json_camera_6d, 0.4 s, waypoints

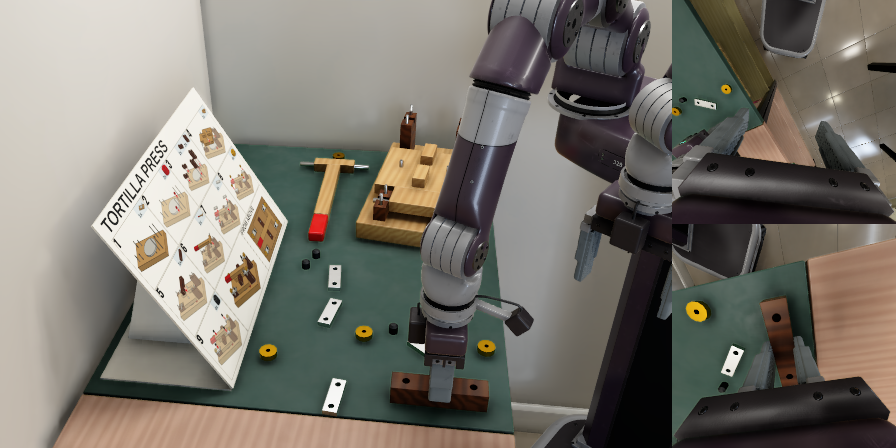R 139 210 956, 1 83 56, -14 55 -82, 29. L 347 75 863, 1 83 56, 73 38 -57, 94. Base. Camera 1602, -1 -83 -56
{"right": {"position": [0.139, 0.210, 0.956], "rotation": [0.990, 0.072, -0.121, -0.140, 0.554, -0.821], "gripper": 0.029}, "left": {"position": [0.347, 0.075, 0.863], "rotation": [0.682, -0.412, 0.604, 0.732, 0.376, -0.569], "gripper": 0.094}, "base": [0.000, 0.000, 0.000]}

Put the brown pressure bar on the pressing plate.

{"right": {"position": [0.139, 0.207, 0.953], "rotation": [0.992, 0.066, -0.108, -0.126, 0.554, -0.823], "gripper": 0.001}, "left": {"position": [0.347, 0.075, 0.863], "rotation": [0.682, -0.412, 0.605, 0.732, 0.376, -0.568], "gripper": 0.094}, "base": [0.000, 0.000, 0.001]}
